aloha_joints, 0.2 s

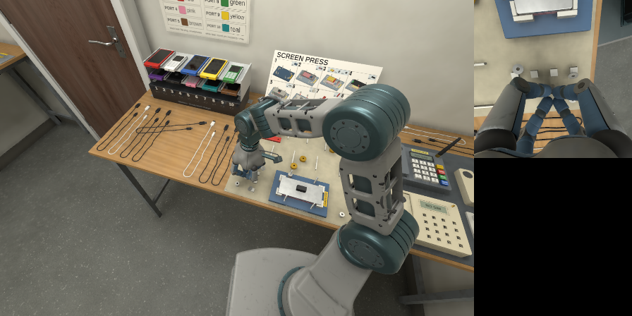R joints 39 -90 26 105 0 49 -69, 433 192 39, 0 0 -100, -49 87 0, 10, tips 0 -16 154, 12 0 153, 0 13 153, -13 0 153. Torso joints 531. Base. Camera 13 173 691, 59 8 -80, 13 -99 0
[0.689, -1.568, 0.446, 1.838, -0.004, 0.861, -1.198, 0.06, 0.000, -0.016, 0.154, 0.012, 0.000, 0.153, 0.000, 0.013, 0.153, -0.013, 0.000, 0.153, 0.531, 0.000, 0.000, 0.000]

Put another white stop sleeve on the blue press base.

[0.691, -1.565, 0.473, 1.847, -0.003, 0.824, -1.202, 0.15, 0.000, -0.021, 0.157, 0.022, 0.000, 0.157, 0.000, 0.022, 0.157, -0.021, 0.000, 0.157, 0.531, 0.000, 0.000, 0.000]
